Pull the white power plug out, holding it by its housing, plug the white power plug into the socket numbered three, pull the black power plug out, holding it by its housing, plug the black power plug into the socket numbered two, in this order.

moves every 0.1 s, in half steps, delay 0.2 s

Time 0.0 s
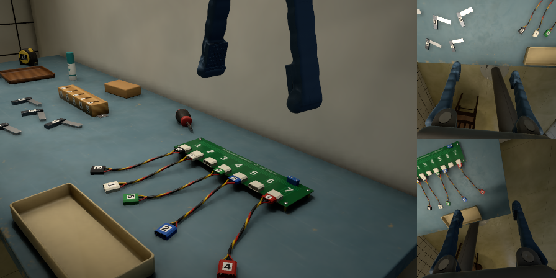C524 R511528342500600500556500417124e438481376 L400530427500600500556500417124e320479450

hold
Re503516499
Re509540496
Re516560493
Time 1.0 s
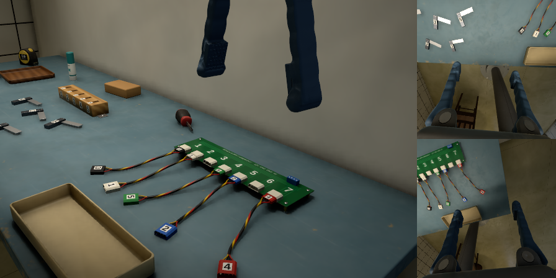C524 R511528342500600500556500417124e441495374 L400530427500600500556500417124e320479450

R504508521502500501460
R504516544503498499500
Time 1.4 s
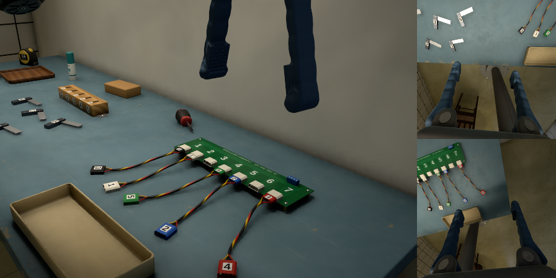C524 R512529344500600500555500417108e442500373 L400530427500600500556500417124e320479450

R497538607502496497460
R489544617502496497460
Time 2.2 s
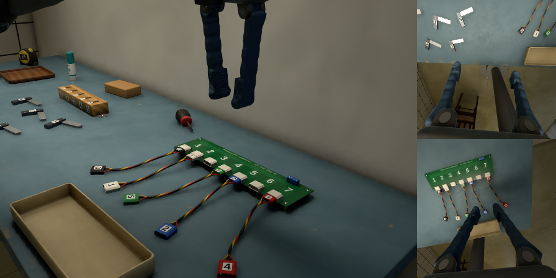C524 R508543378503600502560500420025e429507377 L400530427500600500556500417124e320479449

R458564607504494498500
R458570603505494496500
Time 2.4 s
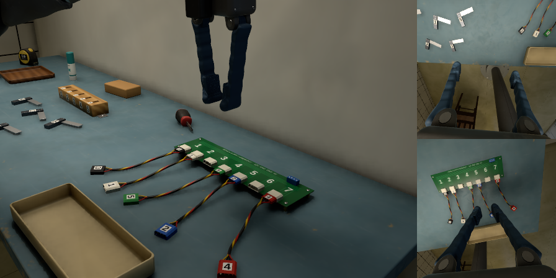C524 R505547388504600502561500421025e425511378 L400530427500600500556500417124e320479449

R457574600505496496500e470558487
R459580594505496496500e482572475
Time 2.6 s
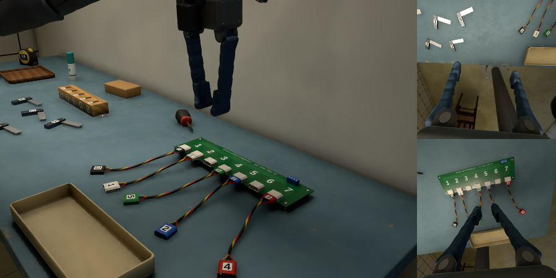C524 R502553397505600503562500422025e422514378 L400530427500600500556500417124e320479450

R458588587504496498500e491578467
R462590573504494498500e493568468
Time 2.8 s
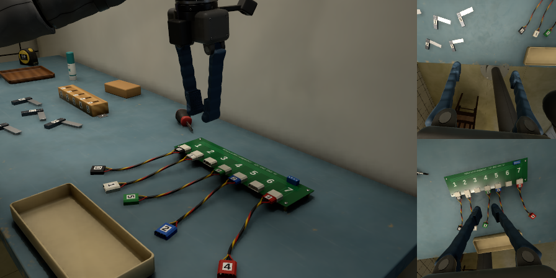C524 R498559405506600504563499422025e419517378 L400530427500600500556500417124e320479449

R470586554e497560470
R481572536e501550470
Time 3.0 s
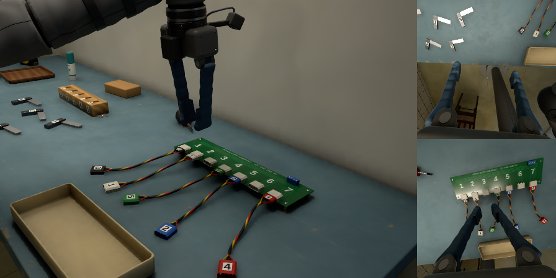C524 R495566412507600505564499423025e418524375 L400530427500600500556500417124e320479450

R489558519e505542475
R495542509503500499500
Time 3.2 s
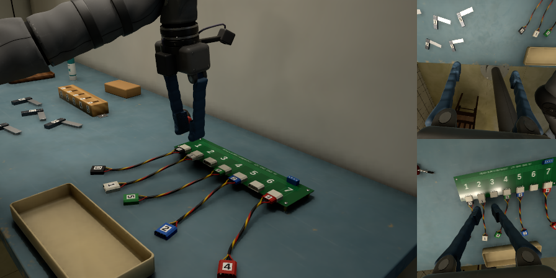C524 R492573417507600505565499424025e418529373 L400530427500600500556500417124e320479449

R498528503
R499516502
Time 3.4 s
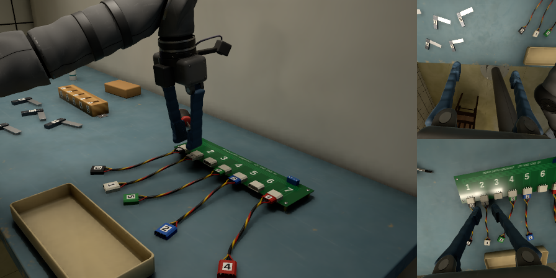C524 R491578418507600506565499424025e419532371 L400530427500600500556500417124e320479450

hold
hold
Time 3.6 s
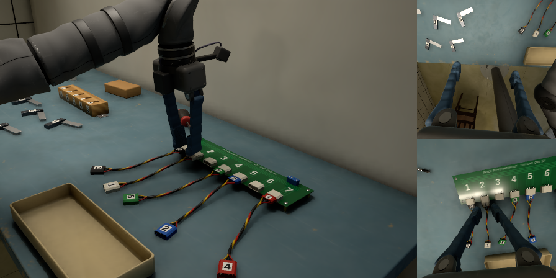C524 R491580419508600506565500424025e419534369 L400530427500600500556500417124e320479450

hold
hold
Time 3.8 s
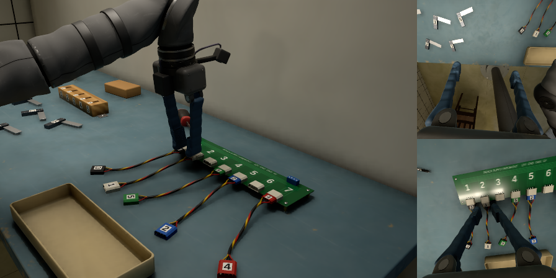C524 R491581419508600506565500424025e419535369 L400530427500600500556500417124e320479450

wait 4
R502508501503500495500
R503516502507500492500e492530482
R502524501509500489500e488544472
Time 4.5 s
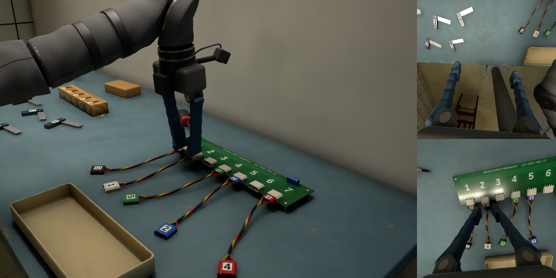C524 R491581419508600506565500424025e419535369 L400530427500600500556500417124e320479450

R502524501511500490500e490546469
R501524503508500491500e494540471
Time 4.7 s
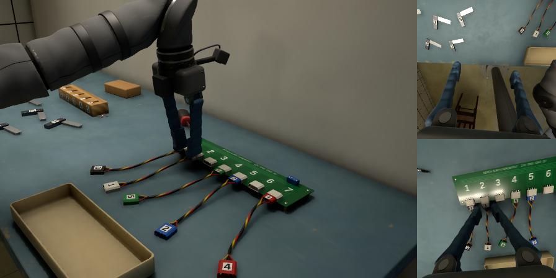C524 R491582419509599508565500424025e418537368 L400530427500600500556500417124e320479449

R502522501506500494500e501532475
R502518501e508522479
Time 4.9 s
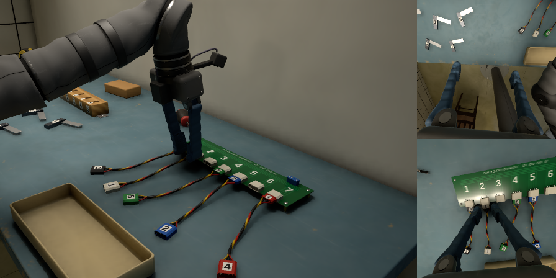C524 R491584419513599510565500424025e417541365 L400530427500600500556500417124e320479450

R500512500e509516484
hold
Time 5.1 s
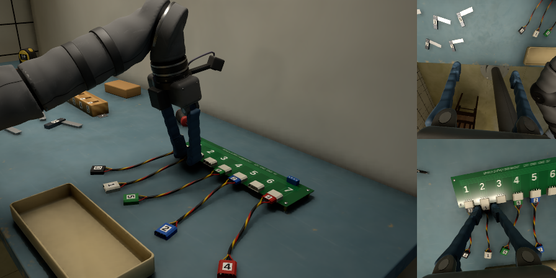C524 R491586419515598512565500424025e417543363 L400530427500600500556500417124e320479450

hold
hold
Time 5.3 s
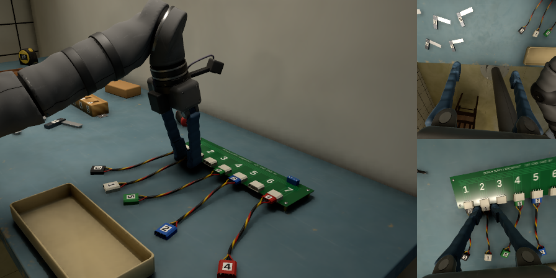C524 R492587419515598513565500424025e418545362 L400530427500600500556500417124e320479450

hold
R500500500500500500475
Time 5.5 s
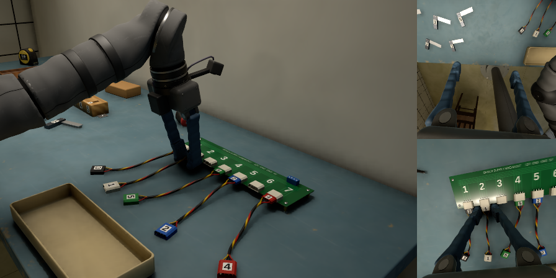C524 R491587419515598513565500424025e418545361 L400530427500600500556500417124e320479450

hold
hold
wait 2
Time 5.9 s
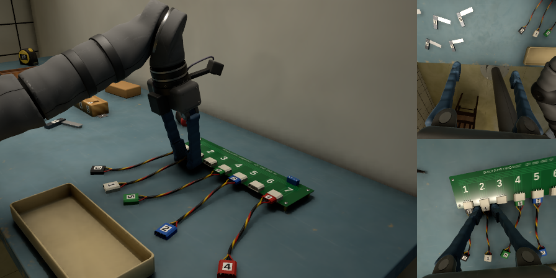C524 R491587419515598513565500424025e418545361 L400530427500600500556500417124e320479450

hold
hold
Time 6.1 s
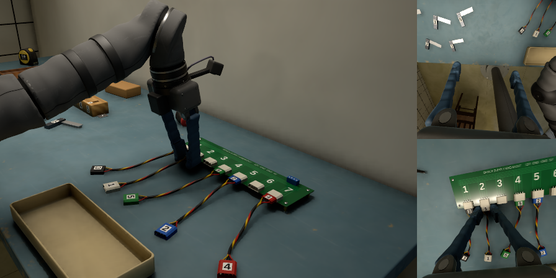C524 R491587419515598513565500424019e418545361 L400530427500600500556500417124e320479449

hold
R498502496
R494502494
R492504493
R489504491
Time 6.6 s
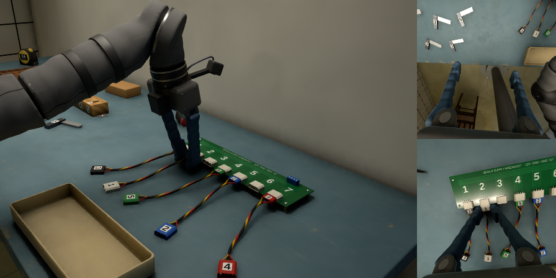C524 R491588419515598513565500424019e418546361 L400530427500600500556500417124e320479449

R488504488
R487504487e495512493
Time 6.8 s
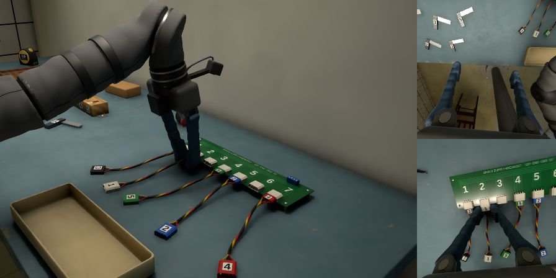C524 R491588419516598514565500424019e418546361 L400530427500600500556500417124e320479450

R485504486e497514489
R483504485e498514487
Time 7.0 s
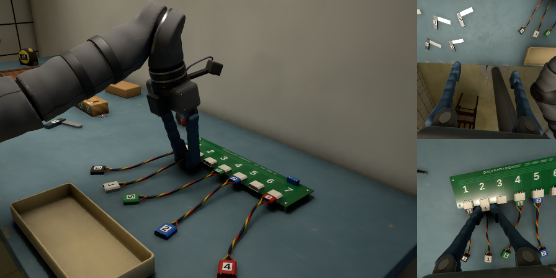C524 R491588419516598514565500424019e417546361 L400530427500600499556500417124e320479450

R481502484
R480500483
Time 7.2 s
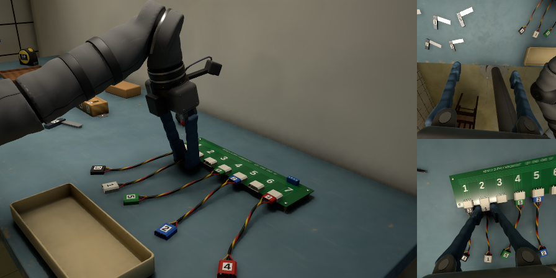C524 R491588419516598514565500424019e417547360 L400530427500600499556500417124e320479449

hold
hold
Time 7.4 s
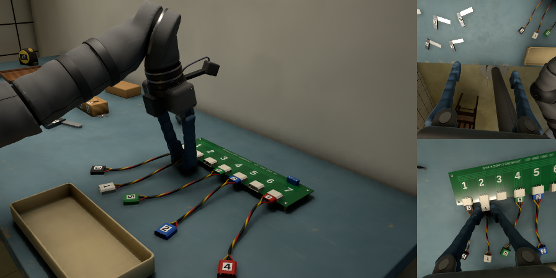C524 R489587417516598513565500424019e417548359 L400530427500600500556500417124e320479450

R499500497
hold
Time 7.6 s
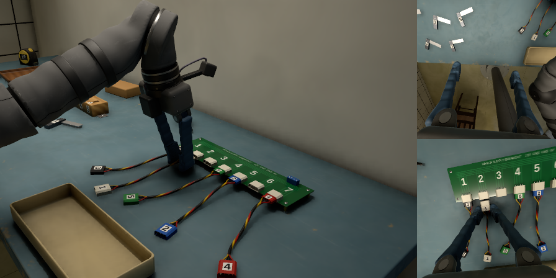C524 R488588416515598513565500424019e416549359 L400530427500600500556500417124e320479450

hold
hold
R500500496
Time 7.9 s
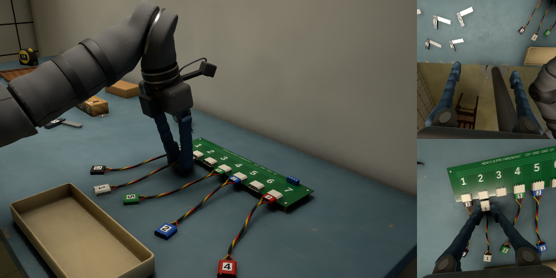C524 R488588416515598513565500424019e415549359 L400530427500600500556500417124e320479450

R502500489
R510500478
R517500471
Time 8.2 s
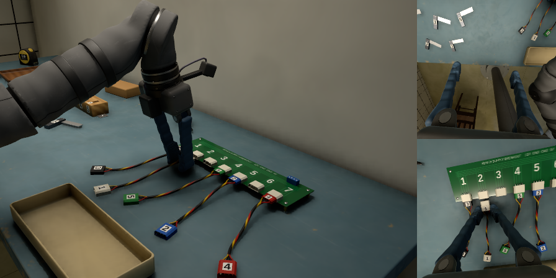C524 R488588416515598513565500424019e415549359 L400530427500600500556500417124e320479450

R527500465
R529500466
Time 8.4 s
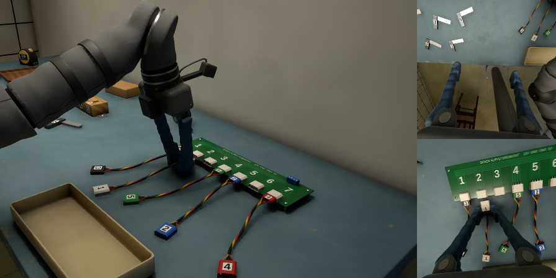C524 R488588415515598513565500424019e415549358 L400530427500600500556500417124e320479450

R526500476
R520500486
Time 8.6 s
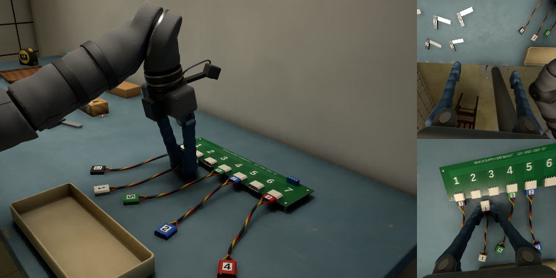C524 R490588412515598513565500424019e416550358 L400530427500600500556500417124e320479450

R515500497
R512498503
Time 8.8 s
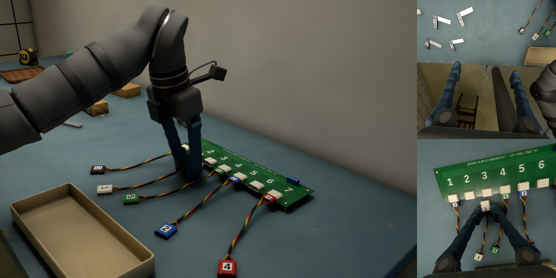C524 R493588409515598513565500424019e417550357 L400530427500600500556500417124e320479450

R510500506
R508498507
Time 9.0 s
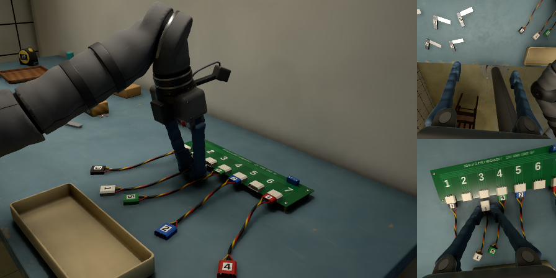C524 R494588409515598513565500424019e418550357 L400530427500600500556500417124e320479450

R508500507
R508500507
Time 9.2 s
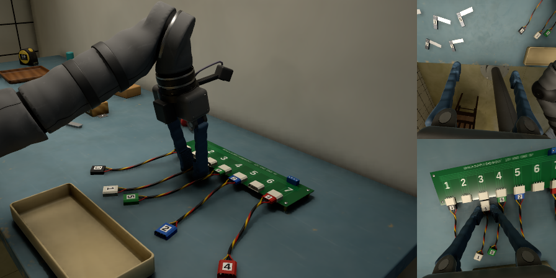C524 R495587409515598513565500424019e419550357 L400530427500600500556500417124e320479450

hold
hold
